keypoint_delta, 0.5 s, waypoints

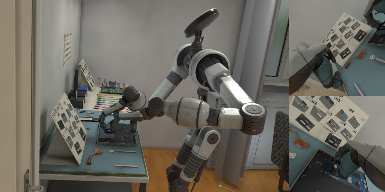R -149 667 1694, -1 100 0, -100 -1 -5, 34, tips 19 32 153, 34 83 155, 9 88 155. L -71 586 1376, -33 92 -22, 94 29 -19, 24, tips 24 -27 133, 25 -89 135, 9 -54 92. Base. Camera 751, 3 25 97, 99 -11 0

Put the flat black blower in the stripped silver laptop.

R501504497488500499516500500t505525493i499489497m499487496 L500499501500501500500501500t500500500i500499500m500500500 B500500500
